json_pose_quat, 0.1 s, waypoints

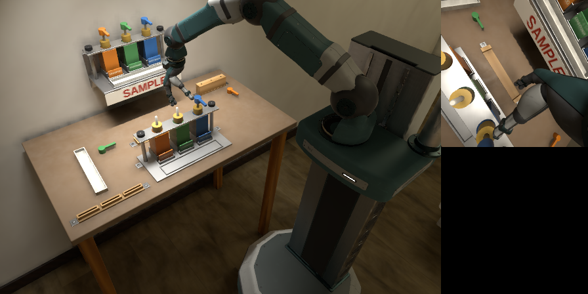R 237 -562 986, -16 54 -83, 23 -79 -56, 96, tips 15 -13 123, 21 105 125, 4 107 125. Base. Camera 778 362 1720, -46 -58 -67, -79 61 2
{"arm": {"position": [0.237, -0.562, 0.986], "rotation": [0.292, -0.946, -0.134, 0.041], "gripper": 0.096, "thumb": [0.015, -0.013, 0.123], "index": [0.021, 0.105, 0.125], "middle": [0.004, 0.107, 0.125]}, "base": [0.000, 0.000, 0.000]}

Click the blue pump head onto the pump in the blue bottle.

{"arm": {"position": [0.232, -0.552, 0.966], "rotation": [0.289, -0.947, -0.135, 0.042], "gripper": 0.095, "thumb": [0.015, -0.012, 0.124], "index": [0.021, 0.106, 0.125]}}
